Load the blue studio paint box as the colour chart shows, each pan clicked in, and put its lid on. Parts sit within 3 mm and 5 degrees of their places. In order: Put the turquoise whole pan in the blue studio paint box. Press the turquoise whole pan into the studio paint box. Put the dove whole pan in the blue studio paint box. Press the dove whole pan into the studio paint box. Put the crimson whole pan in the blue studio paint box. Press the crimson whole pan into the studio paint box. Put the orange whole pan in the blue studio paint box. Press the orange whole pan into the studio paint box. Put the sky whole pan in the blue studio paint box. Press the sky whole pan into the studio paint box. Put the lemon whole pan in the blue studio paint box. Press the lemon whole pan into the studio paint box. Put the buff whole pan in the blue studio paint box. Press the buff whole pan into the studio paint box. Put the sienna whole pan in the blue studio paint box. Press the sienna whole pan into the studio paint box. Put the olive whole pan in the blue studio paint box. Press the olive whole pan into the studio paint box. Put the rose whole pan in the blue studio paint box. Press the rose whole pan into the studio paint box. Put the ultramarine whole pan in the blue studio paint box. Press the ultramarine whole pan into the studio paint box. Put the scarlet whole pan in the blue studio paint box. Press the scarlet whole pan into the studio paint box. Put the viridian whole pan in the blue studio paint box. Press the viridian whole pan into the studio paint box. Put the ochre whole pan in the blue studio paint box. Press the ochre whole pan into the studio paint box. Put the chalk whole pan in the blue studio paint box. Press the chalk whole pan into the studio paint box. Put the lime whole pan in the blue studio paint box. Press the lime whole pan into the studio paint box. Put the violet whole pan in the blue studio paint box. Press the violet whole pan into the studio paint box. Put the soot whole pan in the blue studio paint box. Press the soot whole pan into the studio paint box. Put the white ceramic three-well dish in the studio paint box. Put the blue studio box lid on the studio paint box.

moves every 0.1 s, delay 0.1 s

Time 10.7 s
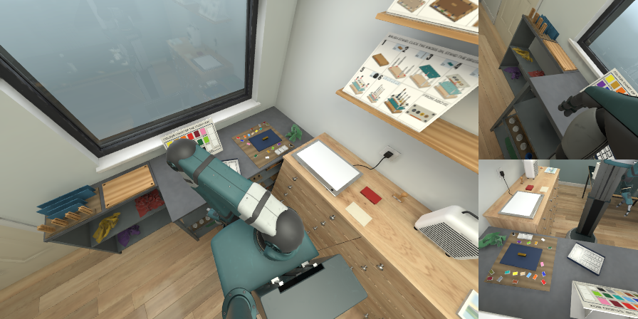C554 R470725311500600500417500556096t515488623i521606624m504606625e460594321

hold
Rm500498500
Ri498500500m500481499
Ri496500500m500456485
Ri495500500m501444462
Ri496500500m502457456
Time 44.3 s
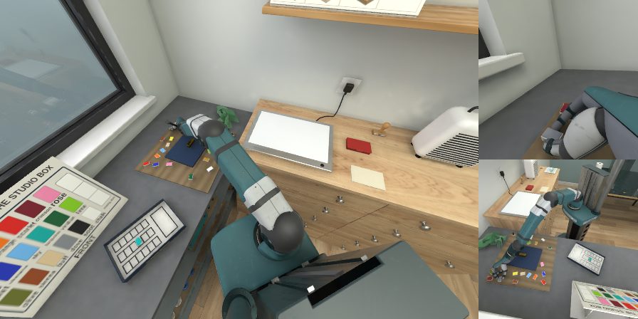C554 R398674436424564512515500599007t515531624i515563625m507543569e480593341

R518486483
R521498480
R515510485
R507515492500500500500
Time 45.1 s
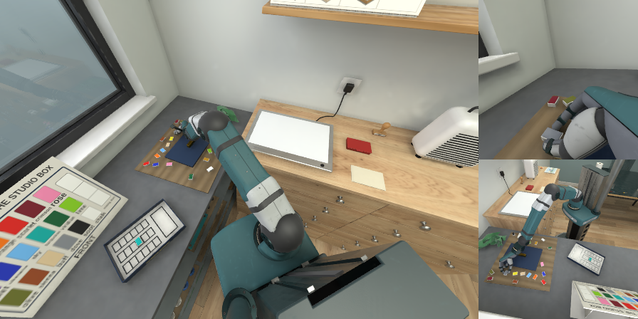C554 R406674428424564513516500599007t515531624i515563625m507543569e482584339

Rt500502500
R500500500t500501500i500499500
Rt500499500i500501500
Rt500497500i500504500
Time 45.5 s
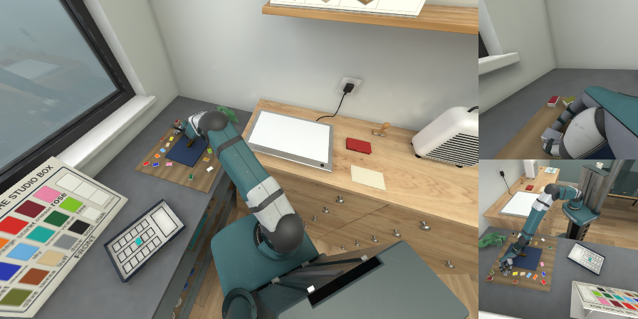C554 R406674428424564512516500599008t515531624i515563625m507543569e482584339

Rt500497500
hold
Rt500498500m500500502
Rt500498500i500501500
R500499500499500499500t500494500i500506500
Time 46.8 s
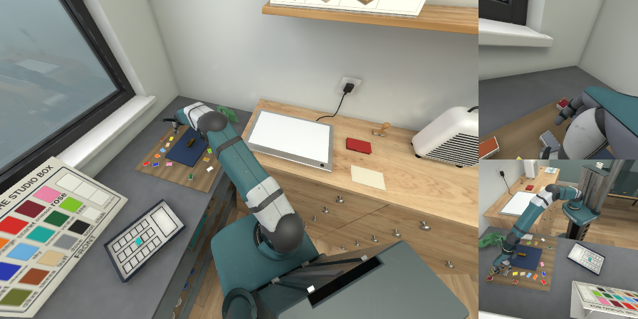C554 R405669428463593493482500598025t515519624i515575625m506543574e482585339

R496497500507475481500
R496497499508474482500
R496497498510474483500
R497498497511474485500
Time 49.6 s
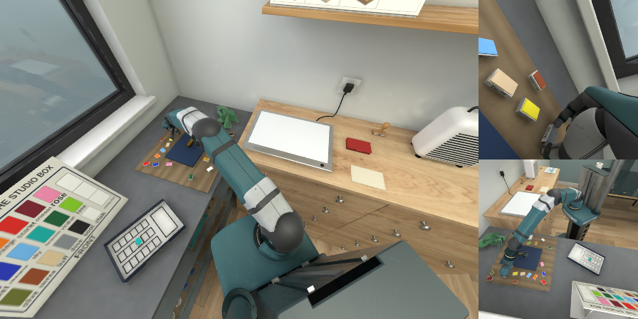C554 R404673427515594532409500542016t515525624i516569625m506543573e477589338

R501500503483524511500
R501500503485525512500
R503500503486525513500t500502500
R503500503488525514500
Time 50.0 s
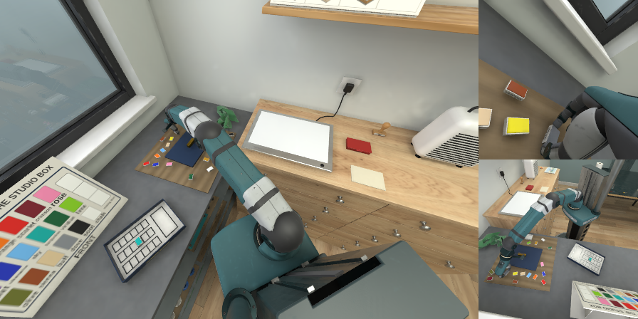C554 R404673427506600506429500570015t515525624i516568626m506543573e477595340

R503500503489525515500
R504501502490525516500
R504501501491525517500
R504502501493524518500
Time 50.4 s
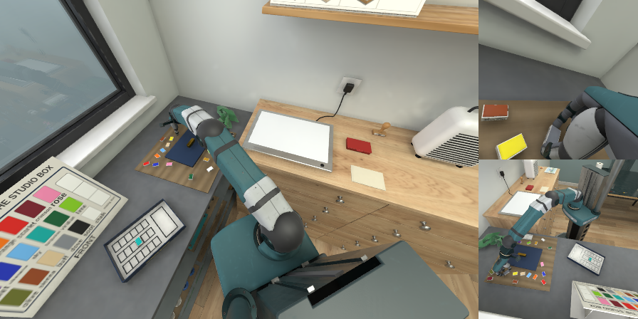C554 R405673428481598492463500593015t515526625i516568626m506543573e479591341

R505502501495523519500
R505502500496522521500
R505502499497521523500
R505503498499519524500
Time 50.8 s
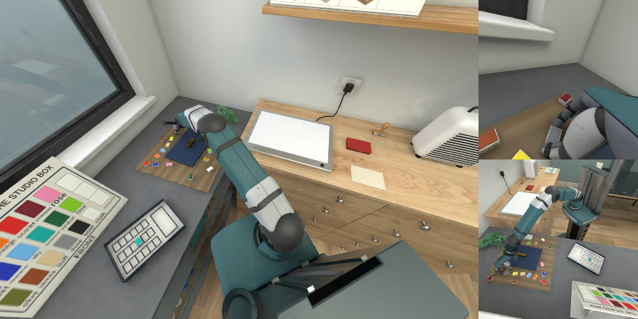C554 R405673428455589496490500599015t515526625i516568626m506543573e481587340

R505504498500518525500
R504504498501516527500
R503505498503513525500
R502503499502506513500
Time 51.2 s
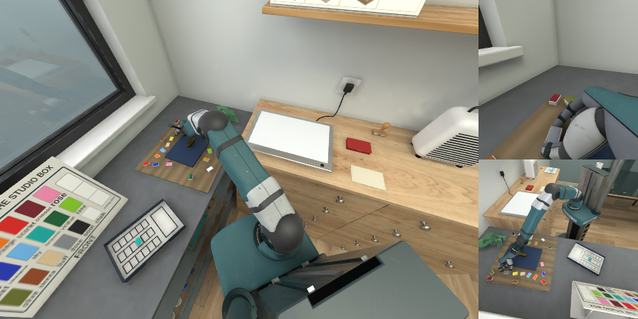C554 R406674428424564512516500599015t515526625i516568626m506543573e482584339

R500501500500500500500
R499500501499498495500
hold
hold
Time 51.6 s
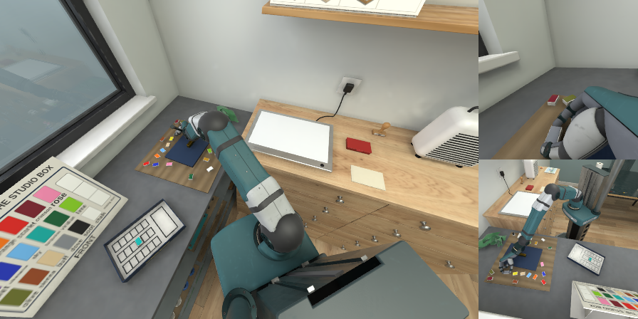C554 R406674428425565512516500599015t516526625i516568626m506543573e482584339

Rt500503499i500496499
R500500500t500504499i500495499m500500498
R500494500i500495499m500500497
R500487500
R500482500m500500498
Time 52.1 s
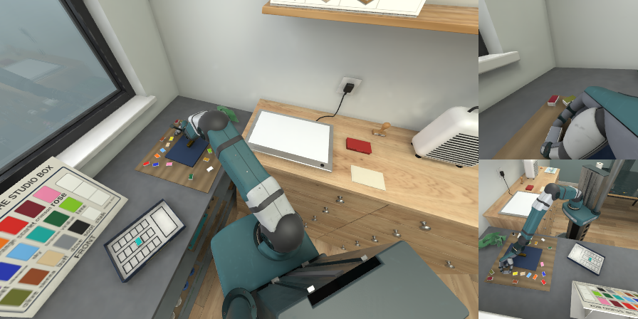C554 R406672428425565512516500599014t516526624i515567625m506543570e483583339

R500484500m500501498
R500489500
hold
hold
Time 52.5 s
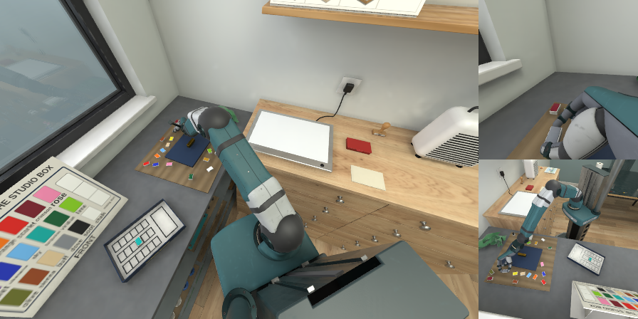C554 R406667428425565512516500599015t516526624i515567625m506544568e483580338

hold
R500495490500499500500
R501490477500498500500t499505499
R501490458500496500500
R502495443500494499500i501495499
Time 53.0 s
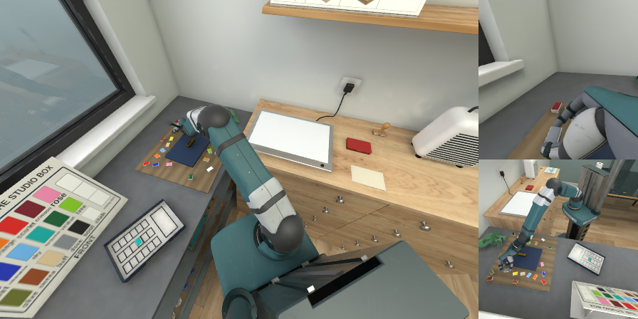C554 R406666423425565511514500599015t516526624i515567625m506544568e484576336

R501498434500493499500t500506499i501494499m500500499
R502499431500493500500m500500498
R501500429500492500500t501507499i501493499
R500501428499491500500m500500498
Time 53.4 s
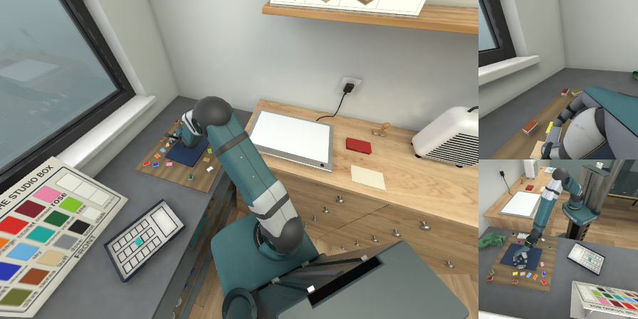C554 R408664395424565504505499600014t515526624i516567626m506544567e485561323

R500500429499491499500i500493498
R500500429499490500500m500500498
R500500429500490500500
R500501428500489500500
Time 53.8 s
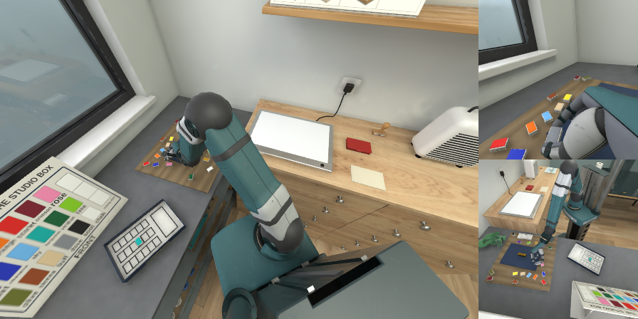C554 R409664367425566495493500600014t515526625i515567625m506544565e485554313

R500501428499488499500
R500500428499488499500
R500500428499487500500
R500500428500486500500
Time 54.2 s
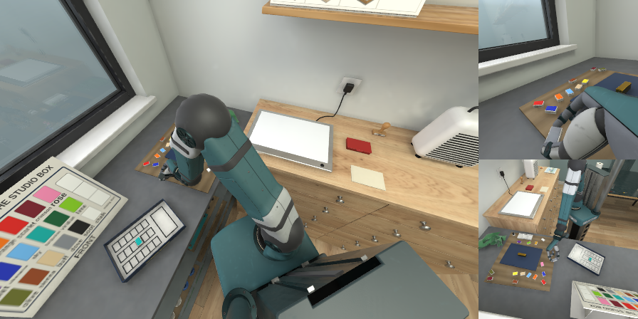C554 R410664342427566484479500598014t515526625i515567625m506544564e484550305

R500501427500485500500
R499500428499485500500
R500500428499484500500
R500500427499484500500
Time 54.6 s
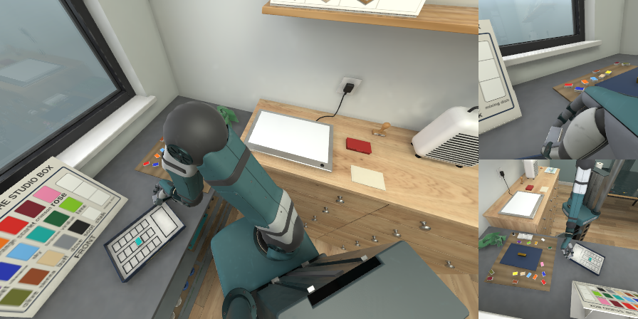C554 R411664311432566469459500591014t515526625i515567625m506544564e483547292

R500500427500483500500
R500501429500483500500
R500502437500485500500
R500505447499487500500
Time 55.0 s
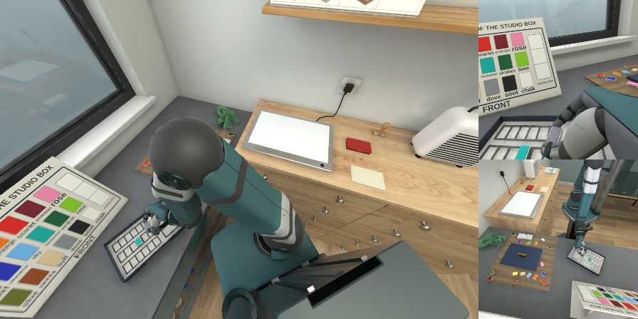C554 R411664286439567457441500581014t515526625i515567625m506544564e482546284

R500511461499491500500
R500515475499494500500
R499512487
hold
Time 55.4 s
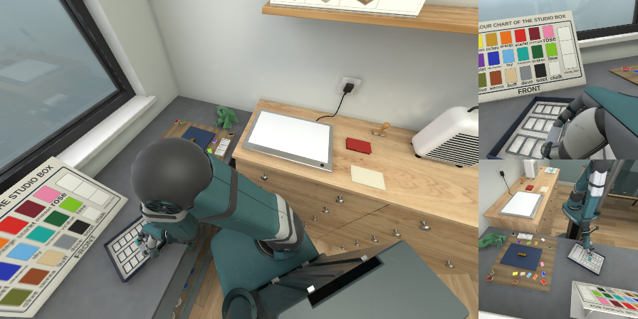C554 R412668271446567449431500573014t515526625i515567625m506544564e478549278

hold
hold
R500504499
R500509499t499507498
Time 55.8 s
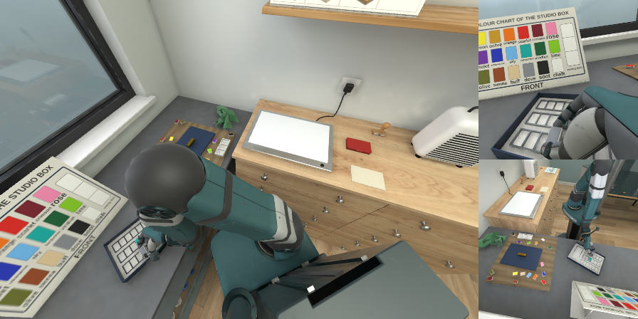C554 R412669269446566448431500572014t515526625i515567625m506544564e476550277

R500510500
R500507500
R501504500
R501502500
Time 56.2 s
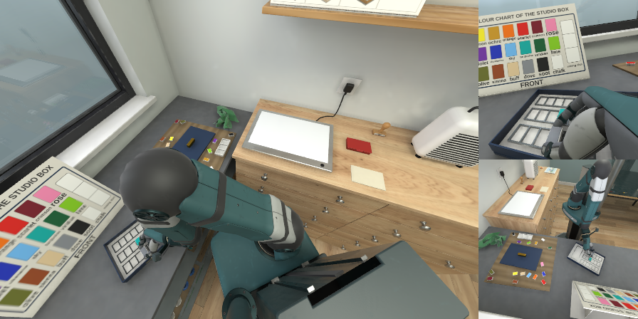C554 R411672269446566448431500572014t515527624i515567625m506544564e473553277

hold
hold
Rt500502499i501496499
Rt500499500i500499500
R500501501t500497500i500502500
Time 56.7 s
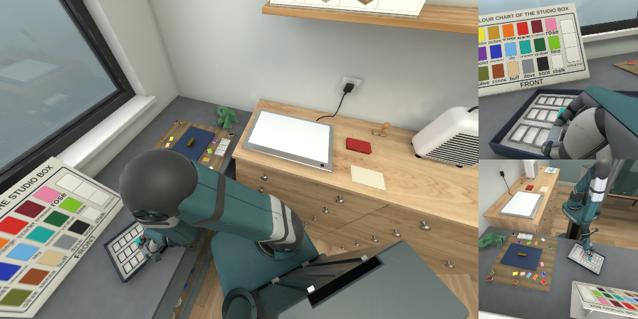C554 R411673269446566448431501572013t515528624i515568625m506544564e473553277

Rt500496500i500502500
hold
Ri500501500
Rt499496501
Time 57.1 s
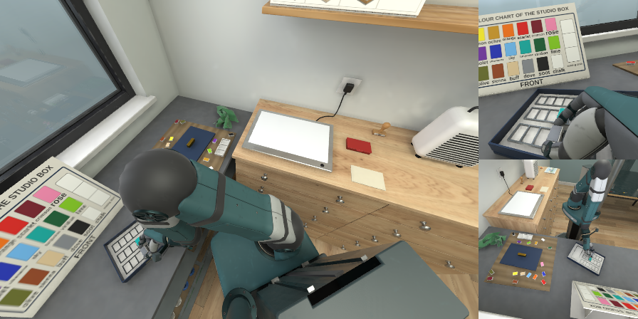C554 R411673269446566448431500572015t516528623i515571626m506544564e473553277

Rt499495501
R501495500500500499500
R503487498500499495500t499494501
R507484495501498489500
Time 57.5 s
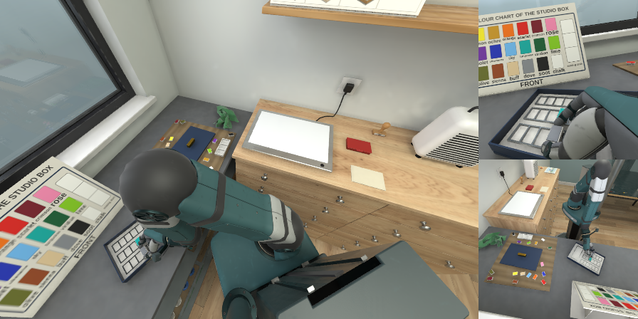C554 R412672269447566448431501572017t516526624i515572626m506544564e474552277

R512488492502496482500
R511495492502496482500t500499500m500499504
R505501495501498489500t500501500i500499500m500500506
R501506499m500500506
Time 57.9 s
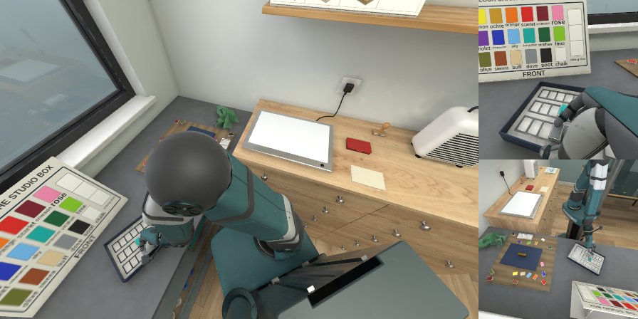C554 R416668266463576447429514569021t515522624i515572626m506544565e486543276

R499508501m500500502
R500509501m500500502
R500511500i500502500m500500502
R500512499
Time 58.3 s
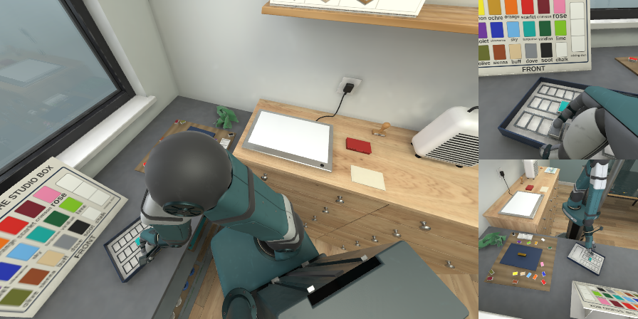C554 R415670266465578448429515569018t515523624i516567625m506543570e484544276

Ri498506501m500500502
Ri497508502m500500502
Ri497509502
Ri496510502
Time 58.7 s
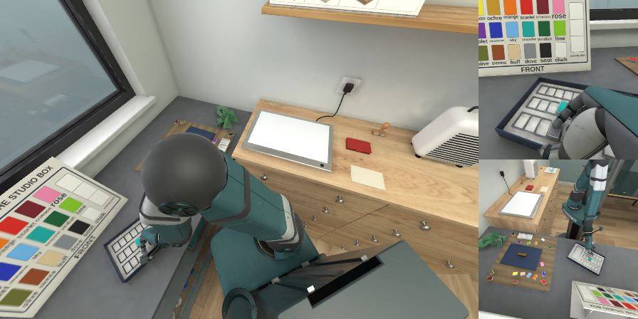C554 R415670267464577448429514569017t515523624i517565624m506543573e483544276

R502502498499500498500i496512502
R501490501499501498500i495513503
R500482514499504499500t500496500i495517502
R499481533499509501500i498509500
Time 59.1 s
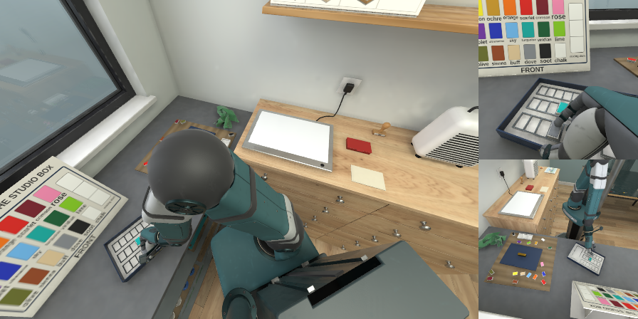C554 R415667269464577448431515571023t515522624i513578627m506544574e489542277

R498488550500513501500i501498499m500500501
R496495561500515502500i502494499
R496498567501516502500
R497500571501517503500i501497500
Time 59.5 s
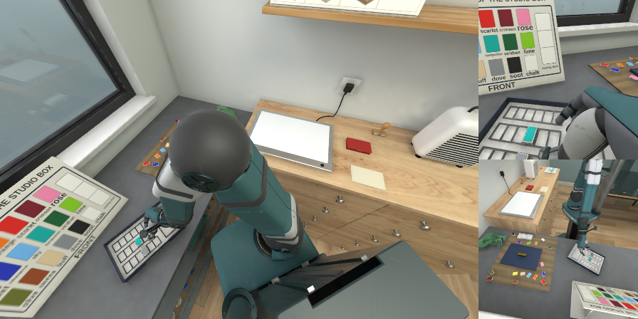C554 R414663288454576455444514581026t515519624i514577626m506543574e492540282

R497500571501516503500
R497501572501516502500
R497500572502515502500
R498500572502514502500
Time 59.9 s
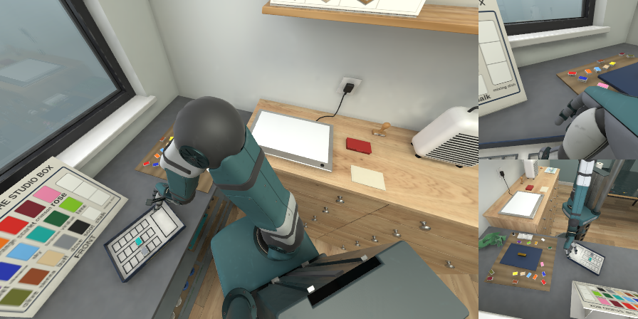C554 R412664315443575467463513592025t515519624i515575626m506543574e490543291

R498500572502513502500
R497501572502513502500
R497501572502512503500
R498500572502511503500
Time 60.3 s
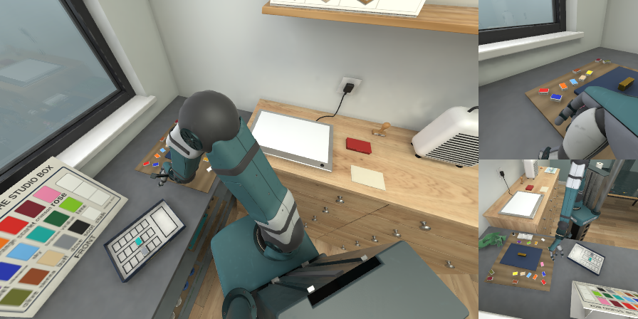C554 R410664343436574479479510597025t515519624i515575626m506543574e488547301

R498500572503511502500
R498500571502510502500
R498500571502509502500
R498500571503509502500
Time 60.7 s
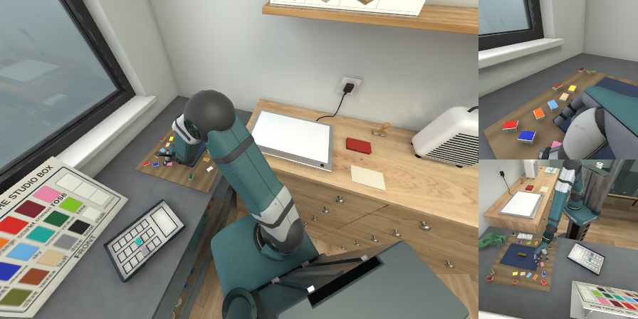C554 R408663374432573491495507600025t515519624i515575626m506543574e486555315

R498500572503508502500
R497501571502508502500
R497500571502507502500
R498500570503507501500
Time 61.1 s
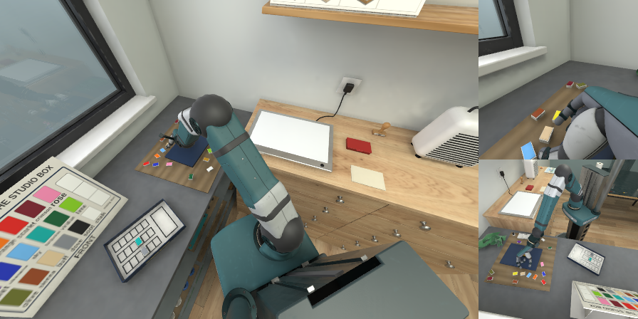C554 R405664402430571500505505600025t515519624i515575626m506543574e484565327

R498500571503506501500
R498501571503506502500
R497501567503506502500
R498501559502505501500
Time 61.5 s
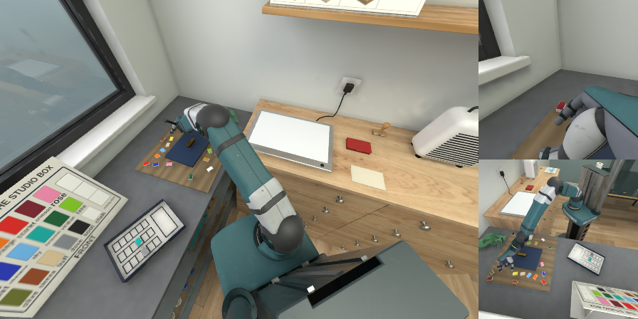C554 R403664430429570508513502599025t515519624i515575626m506543574e483580338

R500504548502504501500
R500508535
R501509521502502501500
R501505510
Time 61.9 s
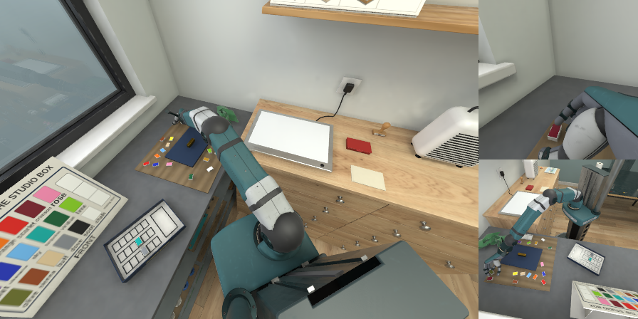C554 R403666444429570511516501599025t515519624i515575626m506543574e483592343

hold
R501500501
hold
hold
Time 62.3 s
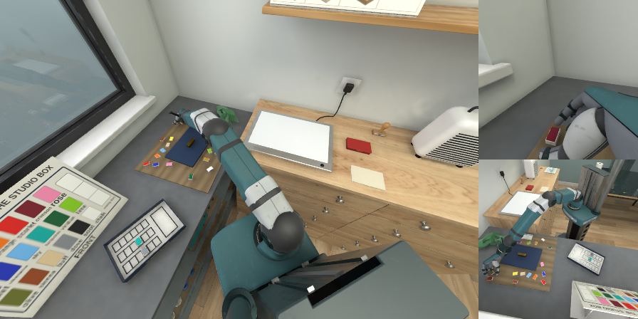C554 R403667446429569512517500599025t515519624i515575626m506543574e483595344

R498504507500500499500
R496508514500500498500
R496511515
R497510511500500499500
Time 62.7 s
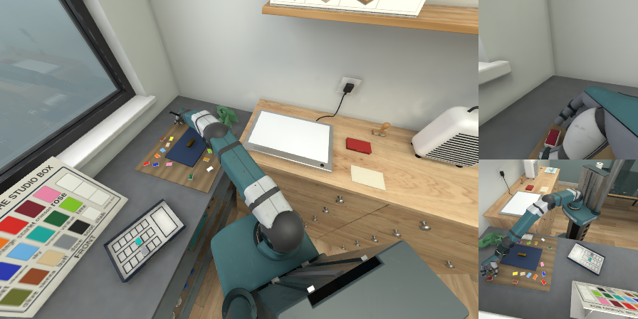C554 R402669449430570512517500599025t515519624i515575626m506543574e482600345

R499510505
R500511502t500504500i500494500
R501507501500500500500
Rt500504500i500494500
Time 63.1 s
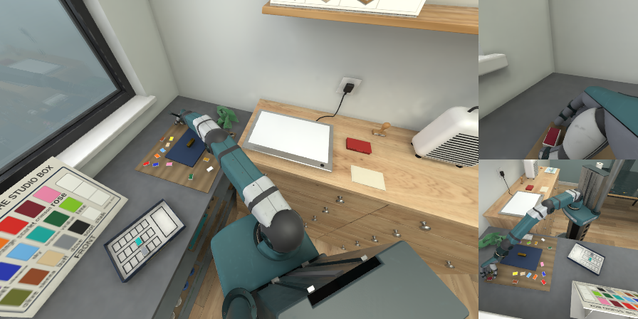C554 R401673451430571512516500599023t515520624i515573626m506543574e482609347

R500500500t500504500i500494500
Rt500504500
Rt500504500
Rt500501500i500497499
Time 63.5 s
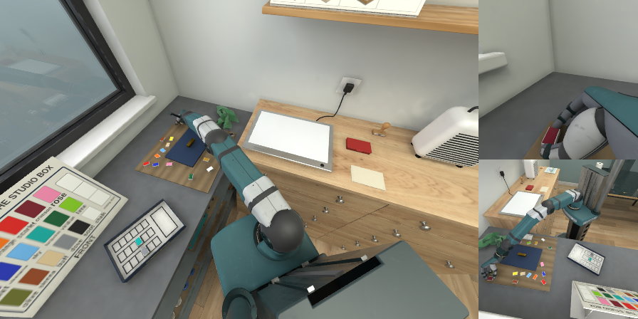C554 R401673451430571512516500599016t515525625i515567626m506543574e482610347

Rm500500499
R500500499
R500500492m500500498
R500500484500499500500i500499500
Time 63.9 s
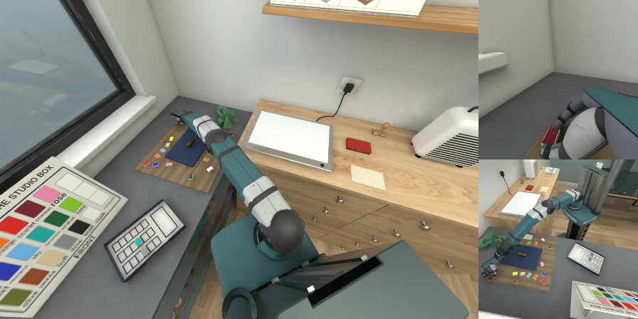C554 R402673451430571512516500599016t515524625i515566625m506544574e482609347

R500500479500497498500
R499499479499496495500
R497499483499491488500
R496499489499487481500
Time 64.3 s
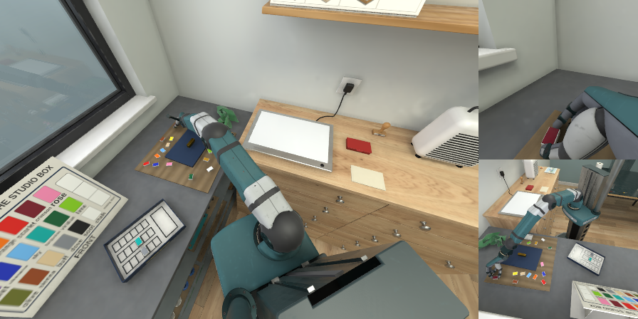C554 R401673442435576507510500600016t515524625i515567626m506544572e481599344

R496499495499483477500
R496500499500484479500
R498501500500493491500
R500502499500503504500
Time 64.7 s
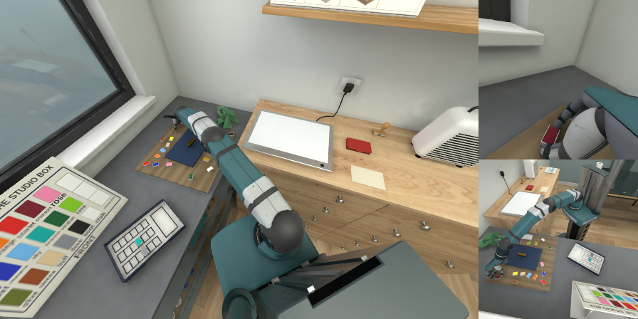C554 R401674441456590496491500600016t515524625i515566626m506544572e480606345

R502502499499506507500
hold
hold
hold
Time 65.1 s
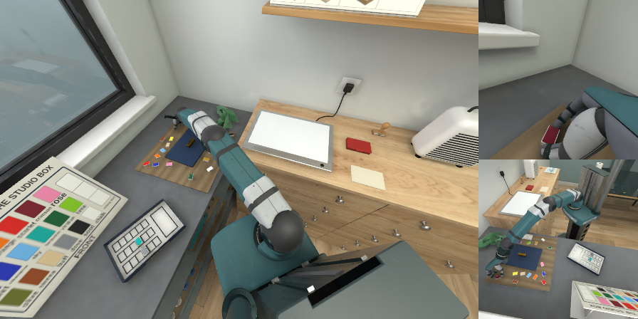C554 R401674440451587498496500600016t515524625i515567626m506544572e480603344

Rt501504499i501495499m500500499
R500501500t501506498i501493498m500500497
R500495500t501507498i501492498
R500488501m500500497
R500482501t500507499m500500497
R500482500m500500497
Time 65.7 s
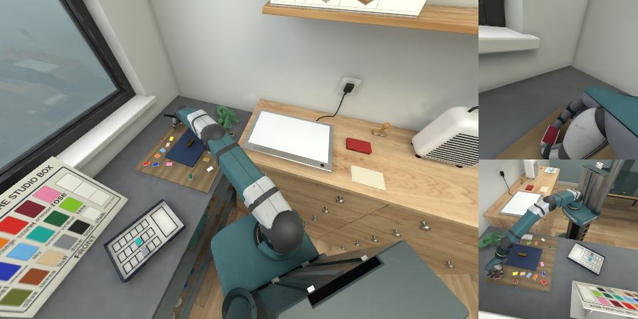C554 R401670441451587498496500600015t515524624i515565625m506544569e480600344

R500489500t500505499i500496499m500500497
Rm500500499
hold
Rm500500501
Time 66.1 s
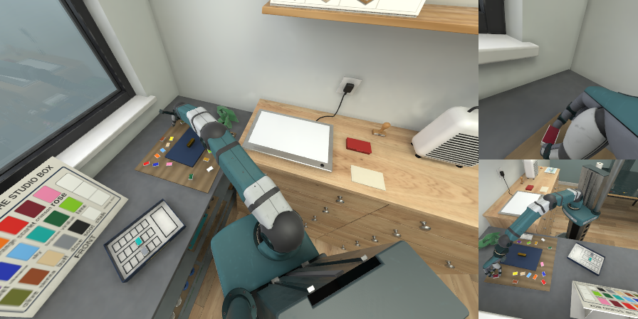C554 R401667440451587498496500600015t515524624i515566625m507544566e480599344

R500499498
R500495490500499500500
R500490479500498500500
R500490462500497500500
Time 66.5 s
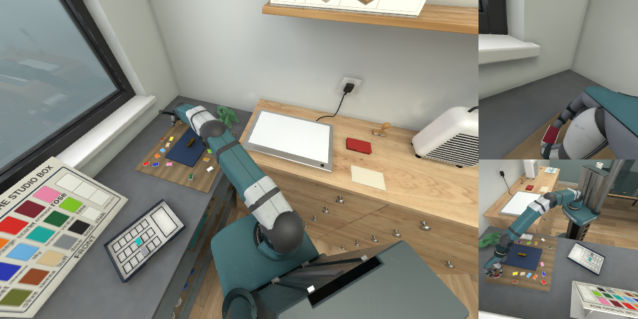C554 R401665436451587497495500600015t515525624i515566625m507544567e481592342

R499494447500495500500
R499498438500494500500
R499499434500494500500
R499500433499493500500i501495499m500500501
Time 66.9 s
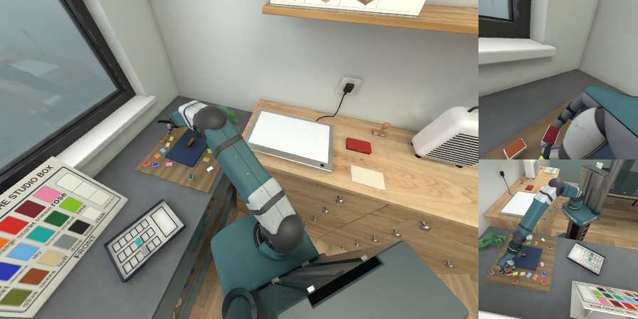C554 R401664417450587495489499599015t515525624i515566625m507544567e481577334

R498500432499493500500t500506499i501494499
R497501432499492499500i501493499m500500499
R497501432499492499500t501507499m500501498
R496500432499491500500
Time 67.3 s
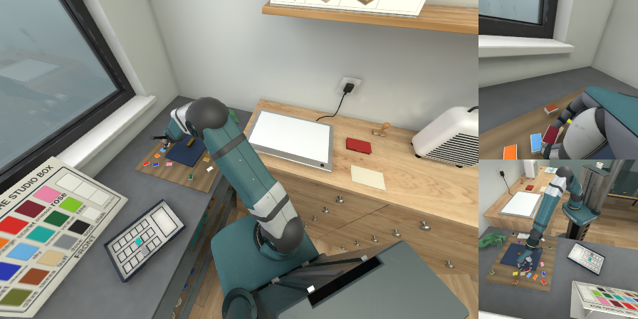C554 R401664390451587490479499598015t515525624i515566626m507544567e482563323

R496500432499491500500m500501498
R497500432499490500500
R497500432499490500500
R496500432499489500500
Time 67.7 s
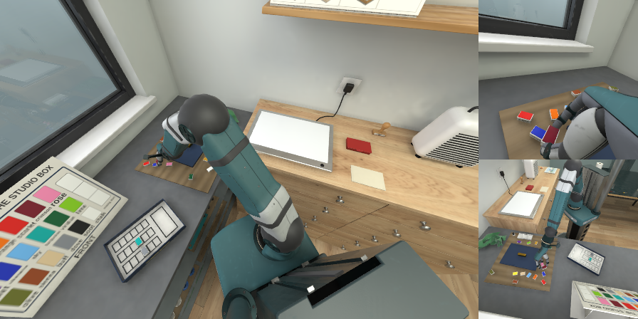C554 R400664359453586483465500594015t515525624i515566626m507545565e484553309

R496500432499489500500
R496500431500488500500
R496500431499488500500
R496501431499487500500
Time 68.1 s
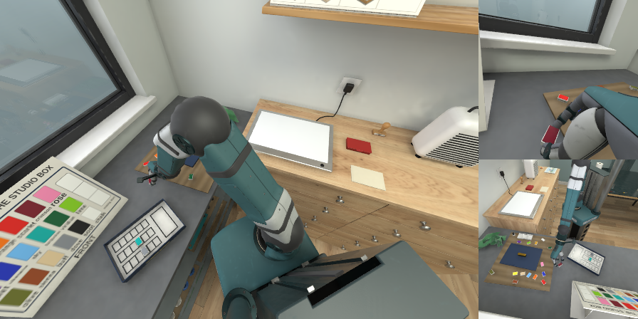C554 R400664332456586476451500587015t515525624i515566626m507545564e484548299

R496501431499487500500
R496501431499487500500
R497501433499487500500
R497502441499488500500
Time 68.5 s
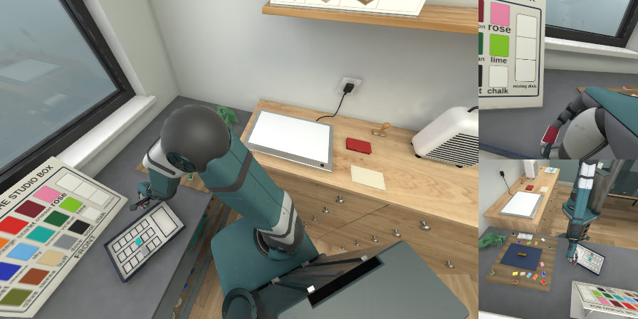C554 R399664306461586468436500577015t515525624i515566626m507545564e484545289

R497504452500490500500
R497511467500493500500
R498516478499496500500t500506499
R498512489499498500500t500504500i501495499m500500501
